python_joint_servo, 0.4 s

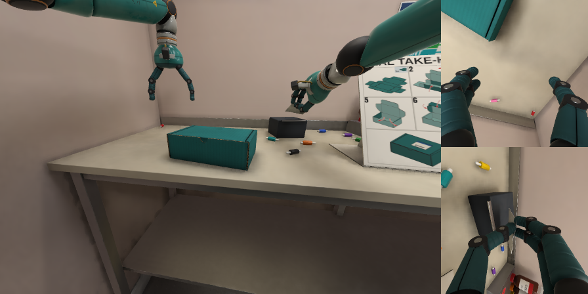R joints 112 33 -104 53 54 -16 65, 820 -16 143, 83 36 -42, 38 18 91, 0, tips 0 -6 144, 12 7 146, -12 5 146. L joints 103 61 -64 48 -94 100 131, 635 395 167, 5 4 -100, -51 86 1, 119, tips 0 69 146, 12 -68 147, -12 -68 147. Torso joints 441. Base. Head 22 19. Camera 191 35 162, 88 35 -32, 37 -93 0
right.servo_j([1.960, 0.578, -1.814, 0.931, 0.940, -0.277, 1.143])
right.gripper.move(0.000)
right.move_thumb(0.000, -0.006, 0.144)
right.move_index(0.012, 0.007, 0.146)
right.move_middle(-0.012, 0.005, 0.146)
left.servo_j([1.804, 1.065, -1.118, 0.838, -1.641, 1.747, 2.281])
left.gripper.move(0.119)
left.move_thumb(0.000, 0.069, 0.146)
left.move_index(0.012, -0.068, 0.147)
left.move_middle(-0.012, -0.068, 0.147)
torso.move(0.441)
base.move(0.000, 0.000, 0.000)
head.move(0.382, 0.325)

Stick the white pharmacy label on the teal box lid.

right.servo_j([1.960, 0.582, -1.810, 0.939, 0.932, -0.281, 1.147])
right.move_thumb(0.000, 0.012, 0.134)
right.move_index(0.012, -0.007, 0.139)
right.move_middle(-0.012, -0.010, 0.138)
left.servo_j([1.804, 1.070, -1.117, 0.848, -1.640, 1.748, 2.286])
left.move_index(0.012, -0.068, 0.146)
base.move(0.044, 0.012, 0.041)
head.move(0.379, 0.325)
